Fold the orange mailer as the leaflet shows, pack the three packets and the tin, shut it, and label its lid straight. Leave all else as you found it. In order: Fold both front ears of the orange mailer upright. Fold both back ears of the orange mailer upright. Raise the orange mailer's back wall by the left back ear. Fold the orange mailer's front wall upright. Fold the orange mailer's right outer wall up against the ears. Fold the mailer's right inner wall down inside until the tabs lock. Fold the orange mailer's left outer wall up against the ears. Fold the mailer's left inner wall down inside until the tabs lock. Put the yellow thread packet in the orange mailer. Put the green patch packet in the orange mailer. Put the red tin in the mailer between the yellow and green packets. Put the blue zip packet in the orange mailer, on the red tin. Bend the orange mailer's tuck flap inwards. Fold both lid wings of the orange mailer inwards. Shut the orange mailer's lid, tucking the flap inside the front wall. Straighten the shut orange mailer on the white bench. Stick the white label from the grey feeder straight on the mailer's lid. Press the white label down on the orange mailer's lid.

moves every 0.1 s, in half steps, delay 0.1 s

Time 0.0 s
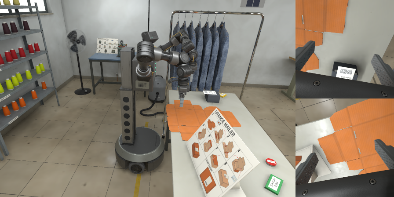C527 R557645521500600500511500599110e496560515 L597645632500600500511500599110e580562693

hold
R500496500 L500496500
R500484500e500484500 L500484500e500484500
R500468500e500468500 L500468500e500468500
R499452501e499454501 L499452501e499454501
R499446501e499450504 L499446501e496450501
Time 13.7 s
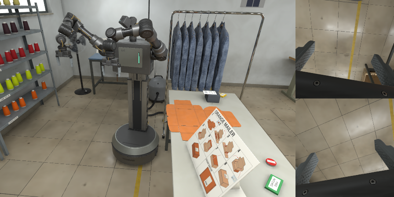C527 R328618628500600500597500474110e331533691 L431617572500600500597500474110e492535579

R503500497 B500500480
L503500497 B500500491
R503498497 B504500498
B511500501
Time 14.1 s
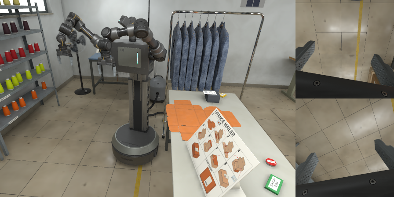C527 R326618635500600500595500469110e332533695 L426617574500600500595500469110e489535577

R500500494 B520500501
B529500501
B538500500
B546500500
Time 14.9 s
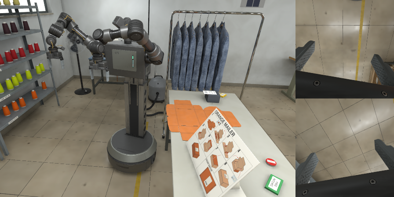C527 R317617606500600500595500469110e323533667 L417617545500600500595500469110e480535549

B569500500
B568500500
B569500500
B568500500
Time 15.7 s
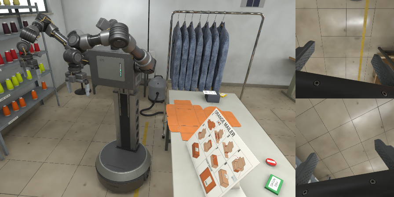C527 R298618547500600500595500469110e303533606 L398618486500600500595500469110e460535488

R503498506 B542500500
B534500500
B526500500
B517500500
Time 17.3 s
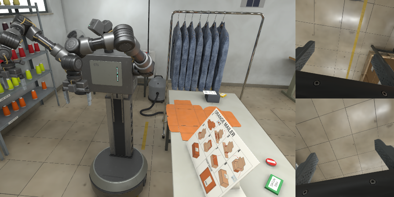C527 R304618500500600500599500489110e298532557 L415617461500600500599500489110e477535478

L503500500 B500500562
B500500567
B500500570
B500500573
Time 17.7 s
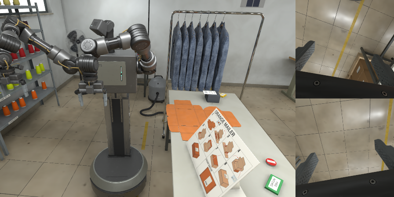C527 R321618475500600500600500509110e304532530 L437617458500600500600500509110e496535488

B500500575
B500500579
B500500581
R503498500 B500500584
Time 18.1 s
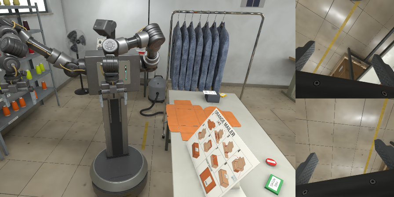C527 R347618451500600500595500532110e318532499 L464617462500600500595500532110e514535505

B500500583
B500500584
B500500585
B500500585
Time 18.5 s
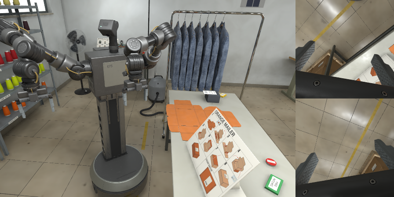C527 R381618432500600500584500555110e341532471 L491618472500600500584500555110e529535526

B500500584
B500500583
B500500581
B500500581
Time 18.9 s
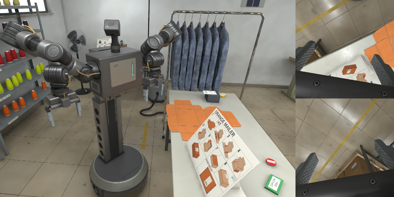C527 R419618422500600500567500574110e369532450 L515618489500600500567500574110e538535551

B500500578
B500500577
B500500572
B500500569
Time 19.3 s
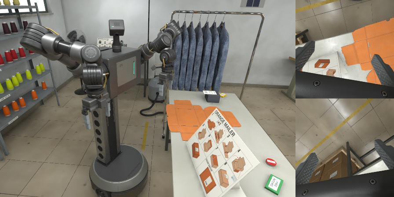C527 R454618422500600500548500588110e399532438 L532618510500600500548500588110e540535575

B500500564
R497500500 B500500560
B500500556
B500500551
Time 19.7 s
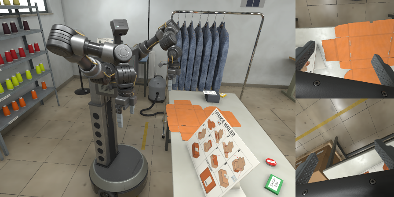C527 R480618427500600500532500595110e419532434 L542617527500600500532500595110e539535590

B500500546
B500500541
B500500535
R497500500 L499500499 B500500529
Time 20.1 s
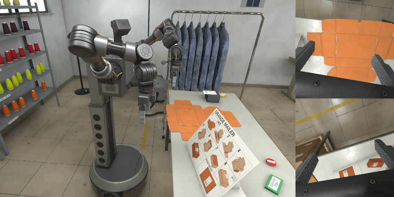C527 R502618436500600500517500599110e443532433 L548618544500600500517500599110e534535606

B500500523
B500500517
R497500497 L499498499 B500500511
B500500505
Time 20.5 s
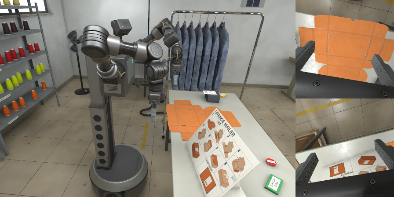C527 R510618440500600500511500599110e450533433 L549618551500600500511500599110e532535612

hold
L499500499
hold
hold
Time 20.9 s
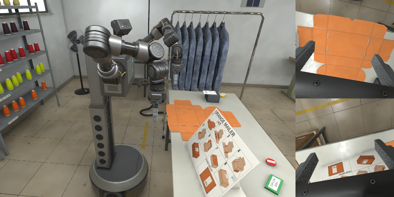C527 R511618440500600500510500599110e450533433 L549617551500600500510500599110e532535612

hold
hold
R499502499
R496504496501498499500
R490510493503496497500
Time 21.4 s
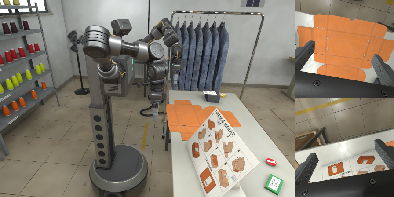C527 R511618440500600500510500600110e450533433 L549617551500600500510500599110e532535612

R487514490506494494500
R486520489507494493500
R485526487507490493500e469534477
R482534490510488493500e465540476
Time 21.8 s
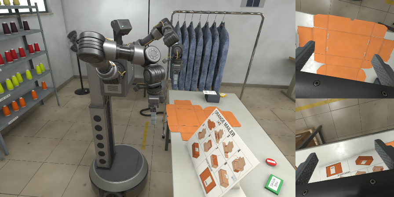C527 R508622438504600505505495600110e444539429 L549617551500600500510500599110e532535612

R482542493511486492500e461550471
R484548498513482487500
R489556506514478486500
R494562514514474486500e472582463
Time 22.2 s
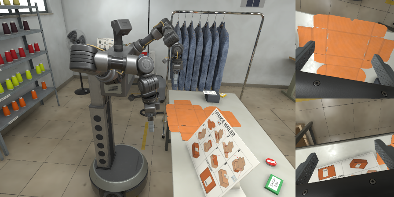C527 R505631437511598515492486599110e436551422 L549617551500600500510500599110e532535612

R501568524514468486500e481590463
R509572538514464483500e489596466
R519574551514460480500e500602469
R527570565514454478500e516604473
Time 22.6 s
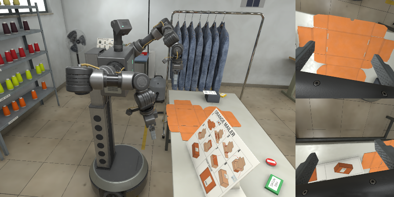C527 R506645444517594528467478592110e434570416 L549617551500600500510500599110e532535612

R534566578513448476500e534608478
R543562592512444475500e551606481
R550554602509440472500e567594488
R552544611505436470500e578584494
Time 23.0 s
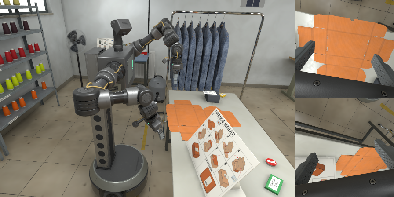C527 R514658461519588543432480570110e443590412 L549617551500600500510500599110e532535612

R549534617502432467500e595570500
R549524619498428466500e607556510
R545516618493426465500e617536517
R540510615491424465500e621520524
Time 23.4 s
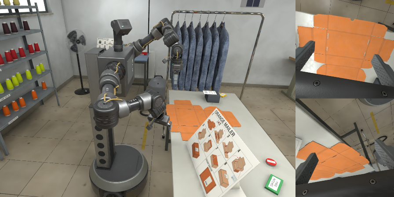C527 R524664485515585551404500529110e464602413 L549617551500600500510500599110e532535611

R533502605488424464500e618500530
R529498595483424463500e620480537
R523496581479426464500e614466542
R519496565475428466500e608452548
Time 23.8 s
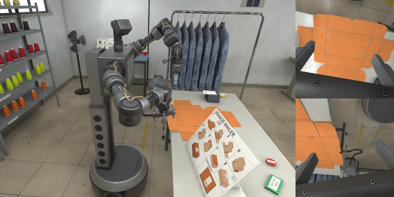C527 R530664504510587548406524476110e487600421 L549617551500600500510500599110e532535611

R516494551472428466500e598440552 Le500500500
R515494536469432468500e588430556
R514492523469436471500e576424558
R514490511468442473500e563418556
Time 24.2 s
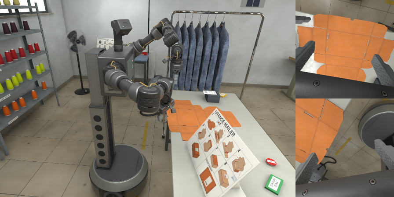C527 R533663512510593534435532431110e505587431 L549617551500600500510500599110e532535611

R516488499466446474500e552418556
R516488490466452477500e542422554
R517486483468456481500e532422553
R516484479470462484500e522430548
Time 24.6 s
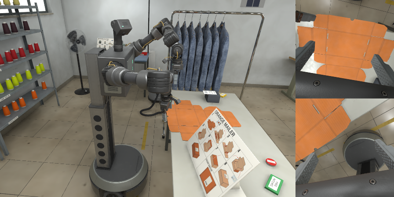C527 R536661510517597518468522408110e514571442 L549617551500600500510500599110e532535611

R516484476472466486500e516434545
R514484478473472487500e514444540
R513484479478476488500e508450537
R512486483482482493500e505460531
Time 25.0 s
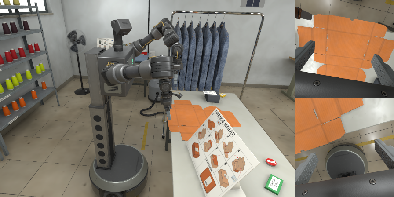C527 R539657506523597504490507401110e516559450 L549617551500600500510500599110e532535611

R509490486487488496500e501470521
R506492489492492497500
hold
hold
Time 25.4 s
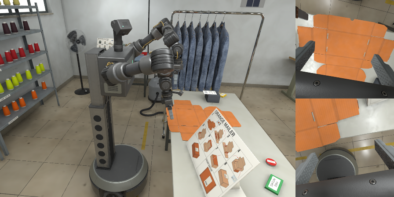C527 R541656503526597499497500400110e516555453 L549617551500600500510500599110e532535611

hold
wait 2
R501502501500500500489 L500504506500494500489
R503510500 L503524525497464497500e511502528
R507518502500500500478 L505548548496432496478e529516556
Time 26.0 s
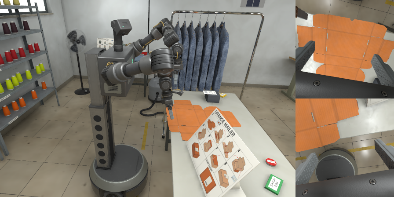C527 R541657503526597499497500400105e517556453 L549619553501600499502501600099e533536613

R510524502 L505560565494412494500
R511526503499500499486 L505564568493408496490
R511526500 L506564567492406494500
R510524499500500500489 L505562565494406494489
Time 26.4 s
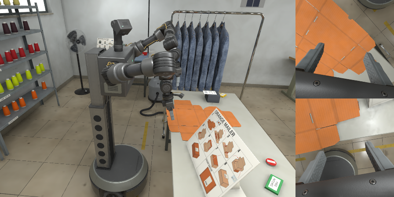C527 R543662504526597499497500400076e520560454 L551632566506600497443506582077e541543627

R509524497 L503562564494408494500
R509524497500500500490 L503562564494408494489
R508524500 L505562565493408496500e521542544
R510524502500500500489 L506562567492408494489e518540544
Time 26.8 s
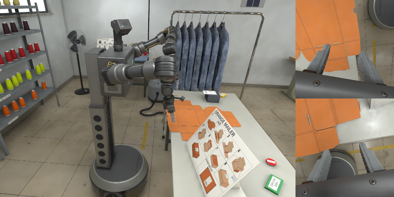C527 R545666503526597499497500400055e521564454 L551643577510599498409511539055e546551634

R510526502e510530499 L506564567489408494500e518546550
R510524499500500500489 L505564565486408494489e518550555
R510524499 L505562565484408496500e515552558
R511524500500500500489 L505562565482406496489e511554560
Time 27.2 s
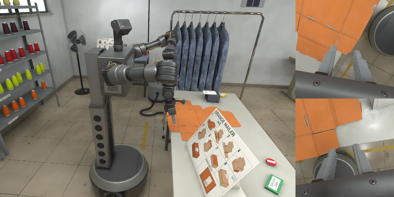C527 R547671503525597499497500400033e523570454 L553657591516599497406514469033e550562647

R510526502 L506564567482408496500e506554558
R510526502499500499489 L505564568482408496490
R508524500 L505562565483408494500
R510524499500500500489 L503562564483408494489
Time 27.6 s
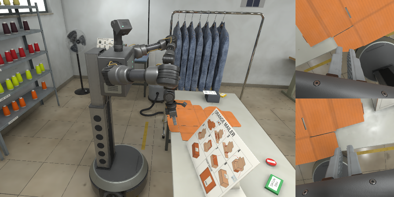C527 R549676503526597499497499400010e524573454 L554668603520598496437510423012e551570656

R509524497 L505564565483408494500
R510522499 L505558559483416494500
R506516500 L504538541489444497500
L501516518
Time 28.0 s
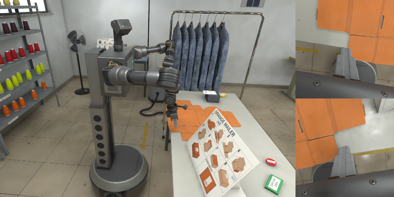C527 R551681503525597499497499400000e526578455 L555681616525597499494500400000e550584668

L500502503499496499500
hold
hold
hold
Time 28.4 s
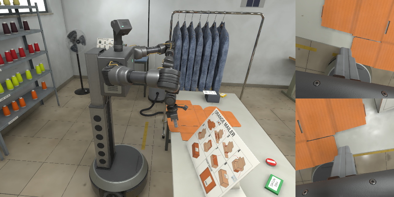C527 R551681503526597499497500400000e526578455 L554681616526597499496500400000e550584668

hold
hold
R499498501
hold
hold
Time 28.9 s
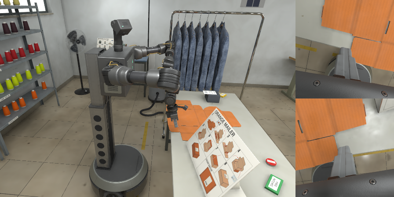C527 R551681503526597499497500400000e526578455 L555681616526597499496500400000e550584668

R501500501
hold
hold
R500528503e503540494 L500528497e506516486
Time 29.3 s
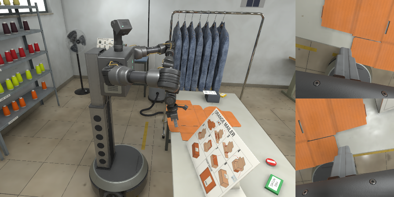C527 R551681504526597499497500400000e526578455 L555681616526597499496500400000e550584668

R501556507e506568494 L502556493e510540482
R501576507e507576499 L502574490500498500500e510562482
R506572506501500499500e510560504 L503570492e504562490
R501552507 L500552494
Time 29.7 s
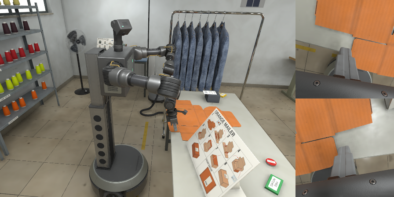C527 R551693505525597499497500400000e527591455 L555693615526597499497500400000e551594665

R500530508 L499532493
R497514511 L497514489
R500506511 L499504487
R501504516 L500504483
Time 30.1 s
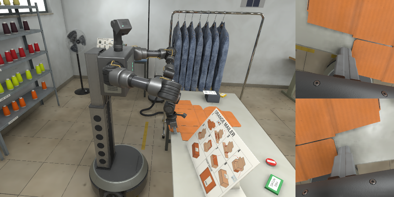C527 R551697506527596499497500400000e528594457 L555697614526596500497501400000e552597663

R501502518 L500504483
R501496513 L502496484
R500484511 L502484487
R500468514 L500468483
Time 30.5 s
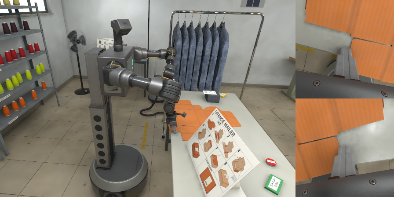C527 R551697507526597498496499400000e529594458 L555697613526597501497501400000e552597661

R501456521 L499456479
R501448533507500499500 L498448469493500501500
R501446544511500500500 L498446458489500500500
R502450557514500500500 L498450443486500500500
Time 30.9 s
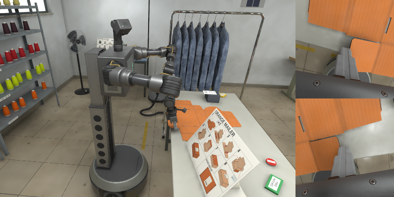C527 R551686511526596499496501400000e530586460 L555686609526597499497500400000e553589659

R503460567514500500500 L498460435486502500500e505470470
R503474575514500500500 L498476426486502503500
R506486572514500500500e517494534 L499486428487500501500
R503496569513500499500e517498534 L498496429487500501500
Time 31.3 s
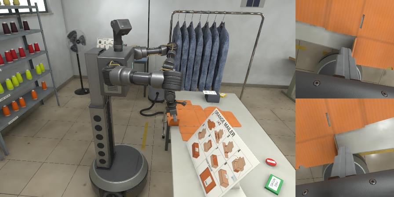C527 R552680524526596508496509400000e533583465 L554680596525596491497491400000e554585653

R502508568510500499500e518512536 L497508431489500500500
R501530564510500499500e519536537 L497532436489500500500
R503550561511500500500 L498552441489500500500
R504560552511500500500 L499560448489500500500
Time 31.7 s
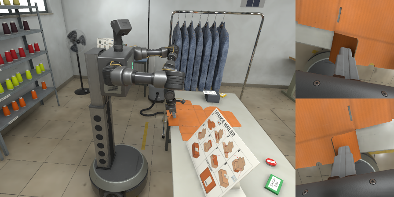C527 R552685537527595515496516401000e536589473 L554686583525595484497484401000e555592645

R502556545510500499500 L499554453490500501500
R501540533507500499500 L499540467
R498526521 L497526480
R500512508 L497512491499500499500
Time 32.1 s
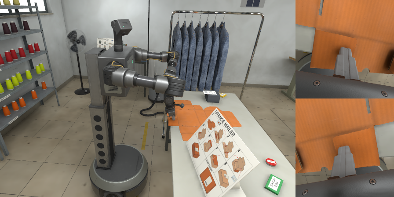C527 R553694544527594519496521402000e538598476 L554694576525595480497480402000e555600642

R499498504 L499500496
R500462506503498500500 L499462493496500501500
R503420506506498500500 L502422493e503434506
R514402497 L513404502497500500500e500418514
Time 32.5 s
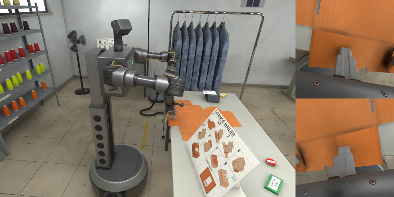C527 R553687545527594521497522403000e537593475 L554687575525594478497478402000e556595642

R526418489500500500500 L527418510e497432523
R556456471493500501500 L559454526506500500500e495460532
R587484454489500503500 L590484538511500500500e495478532
R597510442487500501500 L601510549514500500500e497496525
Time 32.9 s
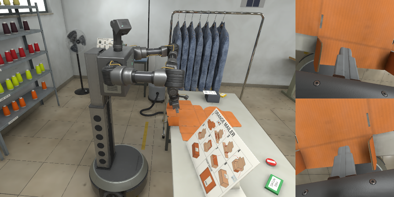C527 R563676540526595518497519402000e536583473 L564676579525595481497481402000e555585647

R596514438487500501500 L600514554513500499500e497500523
R589518433489500500500 L594518559511500500500
R583524430489500500500 L588524565510500499500
R582530426490502498500e503516503 L587528569510500499500
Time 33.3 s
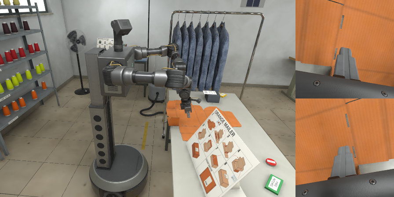C527 R579679529526596511497512401000e536584473 L581679589525596488497489401000e554586651

R580532425490500498500e504516507 L587532569510500499500
R582530423490500498500e508522517 L587532569510500499500
R582530423490500498500e510526521 L585530570510500499500
R580530425490500498500 L585528568509500497500
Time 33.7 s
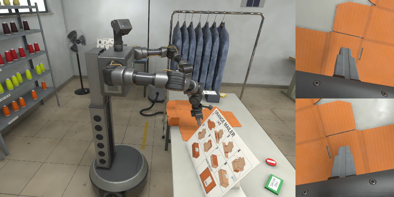C527 R597686512526597504497505400000e537589475 L600686605525597495497496400000e554590653

R574530430490500498500 L580528565509500497500
R549520455 L552520542
R521508482 L522508517
hold
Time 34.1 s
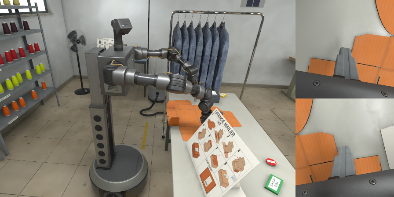C527 R608690502526597500497501400000e539594481 L612691614526597499496500400000e555593652

hold
hold
hold
hold
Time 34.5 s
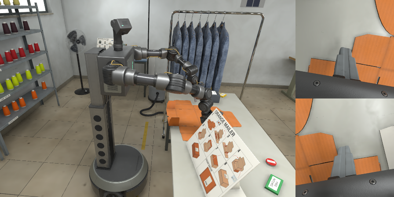C527 R608690502526596500497501400000e539594481 L611690614526596499497500400000e555593652

R500502500 L500500500
L500500500
hold
hold
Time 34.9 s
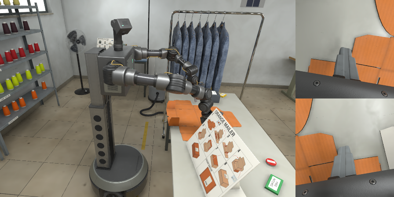C527 R608690502526596500497501400000e539594481 L611690614526596499497500400000e555593652

hold
R503518503499500501500 L500520494501498501500
R504536504 L499538490
R504540504499500501500 L500540489
